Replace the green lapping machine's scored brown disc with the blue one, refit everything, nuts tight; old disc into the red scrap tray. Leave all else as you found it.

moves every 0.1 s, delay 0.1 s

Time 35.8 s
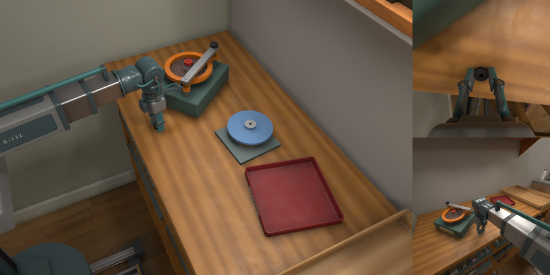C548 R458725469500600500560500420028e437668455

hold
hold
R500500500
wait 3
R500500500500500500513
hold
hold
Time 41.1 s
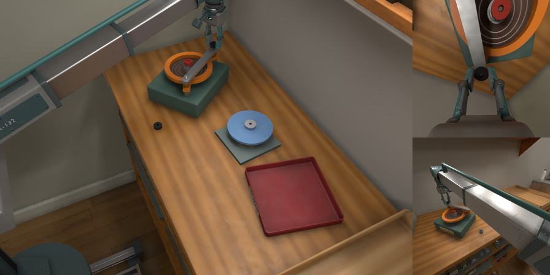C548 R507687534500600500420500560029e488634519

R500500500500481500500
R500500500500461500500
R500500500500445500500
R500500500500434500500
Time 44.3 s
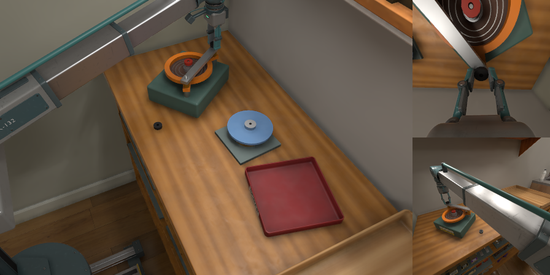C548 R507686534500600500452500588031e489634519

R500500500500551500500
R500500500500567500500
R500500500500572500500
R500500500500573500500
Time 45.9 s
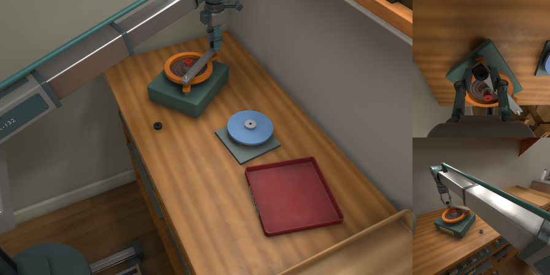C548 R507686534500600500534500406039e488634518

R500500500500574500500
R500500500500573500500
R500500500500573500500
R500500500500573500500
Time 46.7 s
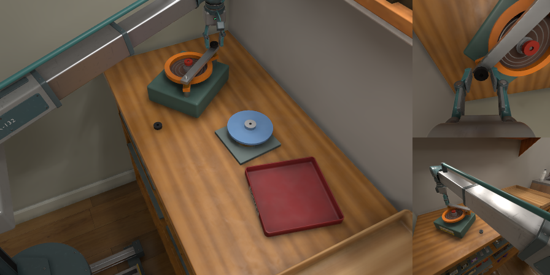C548 R507686534500600500401500488039e489634519

R500500500500569499461
R500500500500548500500
R500500500500525500500
hold
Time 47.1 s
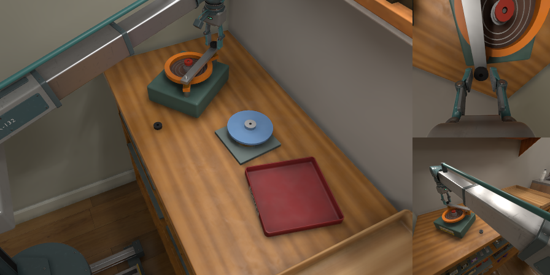C548 R507686534500600500418500558031e488634519

hold
hold
hold
hold
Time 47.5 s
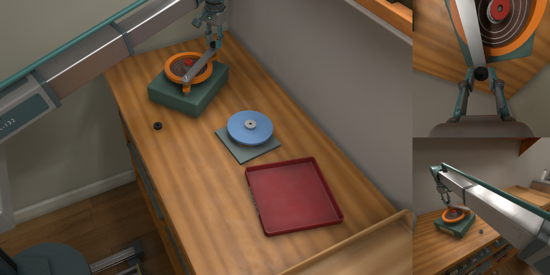C548 R507686534500600500421500561028e489634519

R500500500500475500500
R500500500500450500500
R500500500500432500500
R500500500500428500500
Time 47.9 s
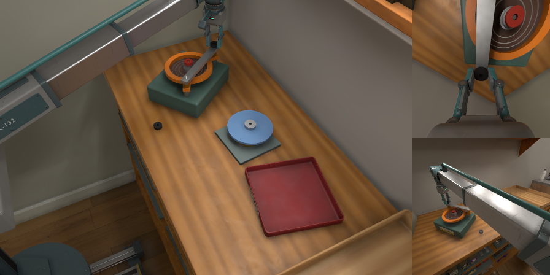C548 R507686534500600500402500518028e488634519

R500500500500427500500
R500500500500426500500
R500500500500426500500
R500500500500426500500
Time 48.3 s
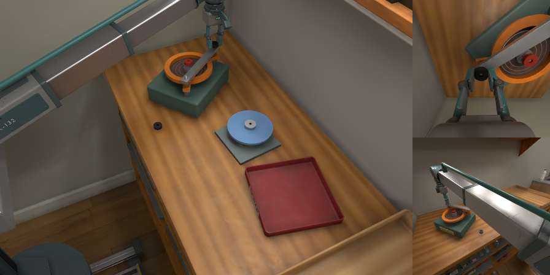C548 R507686534500600500418500443028e488634519

R500500500500427500500
R500500500500427500500
R500500500500427500500
R500500500500426500500
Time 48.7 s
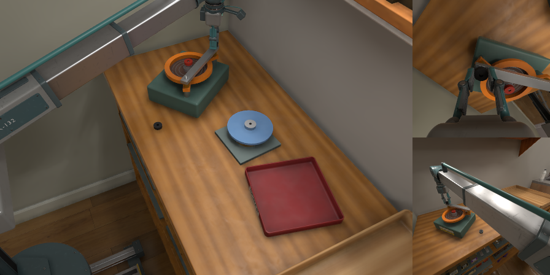C548 R507686534500600500493500400028e488633519

R500500500500426500500
R500500500500426500500
R500500500500427500500
R500500500500427500500
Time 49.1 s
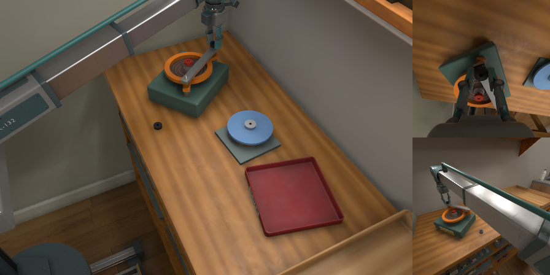C548 R507686534500600500581500441028e488633518

R500500500500427500500
R500500500500426500500
R500500500500426500500
R500500500500426500500
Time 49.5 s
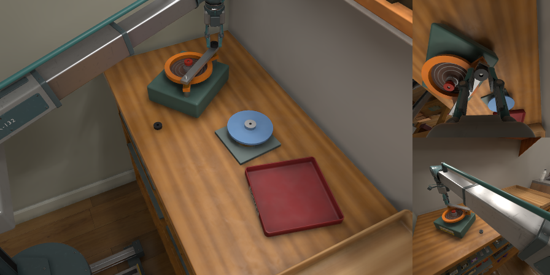C548 R507686534500600500599500516028e488633518

R500500500500427500500
R500500500500427500500
R500500500500427500500
R500500500500426500500
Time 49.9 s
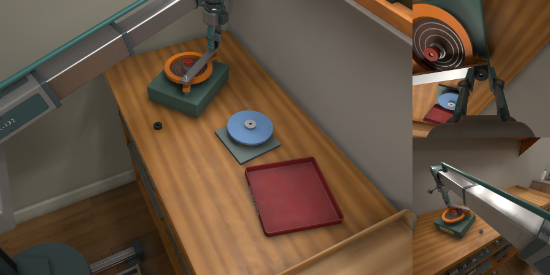C548 R507686534500600500549500587028e489633518

R500500500500426500500
R500500500500430500500
R500500500500449500500
R500500500500471500510
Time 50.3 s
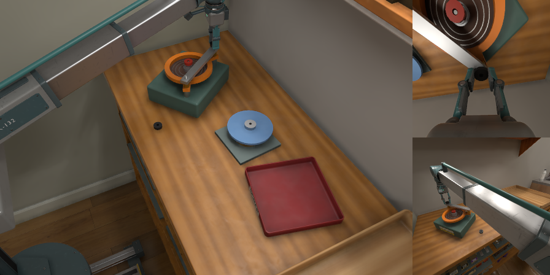C548 R507686534500600500465500594028e489633518

R500500500500491500500
R500500500500505500500
R500500500500528500500
R500500500500551500500
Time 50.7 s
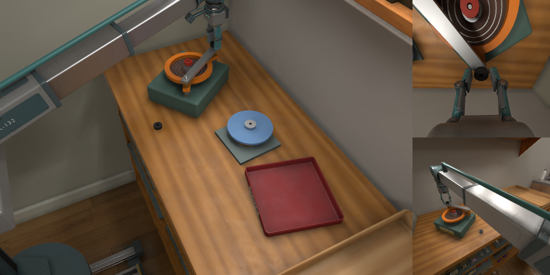C548 R507686534500600500455500590038e489633518

R500500500500567500500
R500500500500572500500
R500500500500573500500
R500500500499573500500
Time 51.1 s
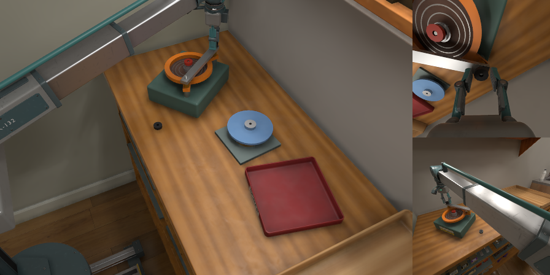C548 R507686534500600500532500595038e489633518

R500500500499574500500
R500500500500574500500
R500500500500574500500
R500500500500573500500
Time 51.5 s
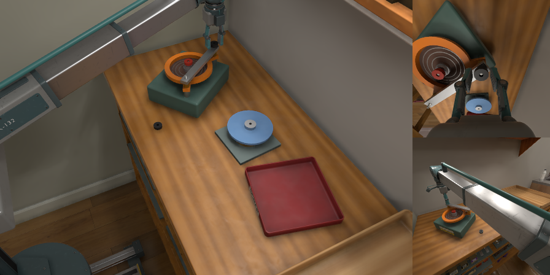C548 R507686534500600500594500534038e488633519

R500500500500573500500
R500500500500573500500
R500500500500573500500
R500500500500574500500
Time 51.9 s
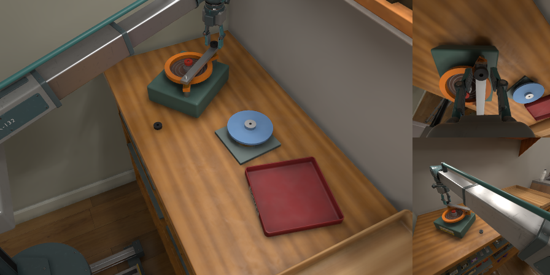C548 R507686534500600500585500448038e488633519

R500500500500574500500
R500500500500574500500
R500500500500573500500
R500500500500573500500
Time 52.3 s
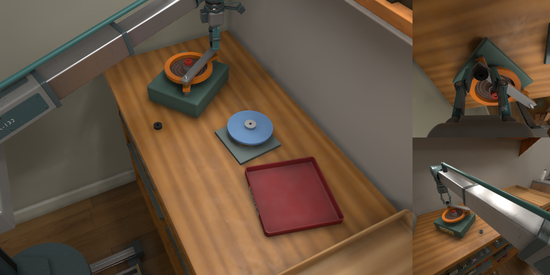C548 R507686534500600500512500401038e488633519

R500500500500573500500
R500500500500573500500
R500500500500573500500
R500500500500574500500
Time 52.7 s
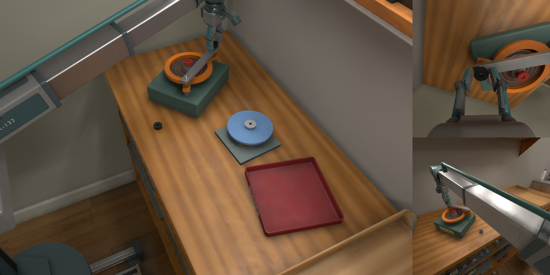C548 R507686534500600500423500437038e489633519

R500500500500574500500
R500500500500574500500
R500500500500573499500
R500500500500569499462
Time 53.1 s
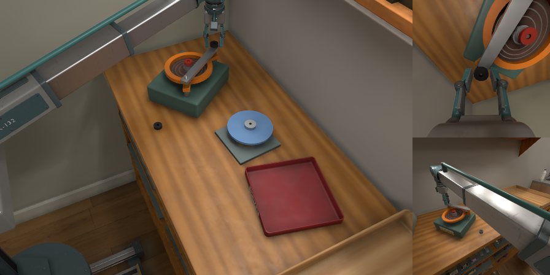C548 R507686534500600500401500511038e489633519

R500500500500548500500
R500500500500525500500
hold
hold
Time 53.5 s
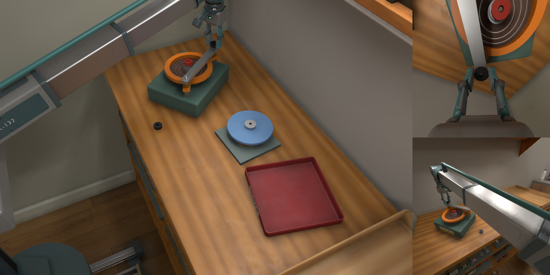C548 R507686534500600500420500560030e488633519

hold
hold
hold
R500500500500475500500
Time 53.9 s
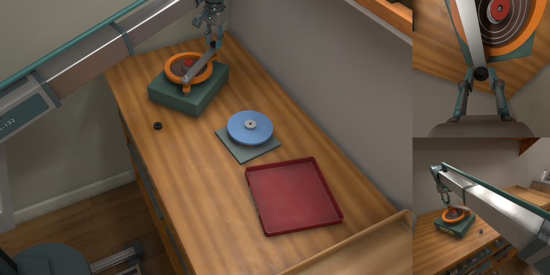C548 R507686534500600500420500561029e488633519

R500500500500450500500
R500500500500432500500
R500500500500428500500
R500500500500427500500
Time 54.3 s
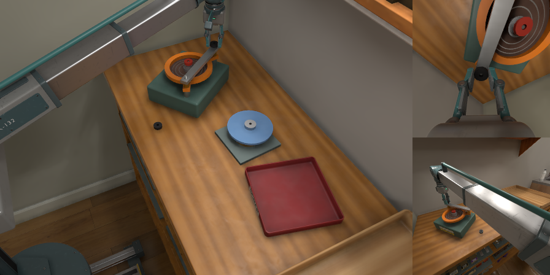C548 R507686534500600500400500496029e488633519

R500500500500426500500
R500500500500426500500
R500500500500426500500
R500500500500427500500
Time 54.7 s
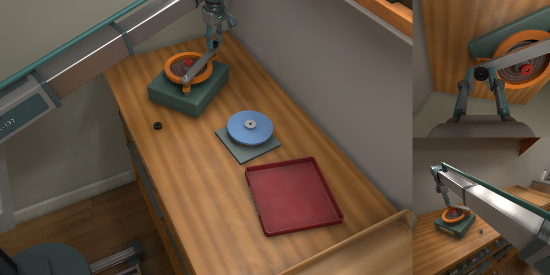C548 R507686534500600500441500419029e488633518

R500500500500427500500
R500500500500427500500
R500500500500426500500
R500500500500426500500
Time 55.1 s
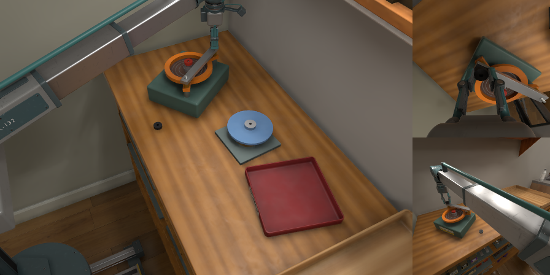C548 R507686534500600500515500401029e488633518

R500500500500426500500
R500500500500427500500
R500500500500427500500
R500500500500427500500
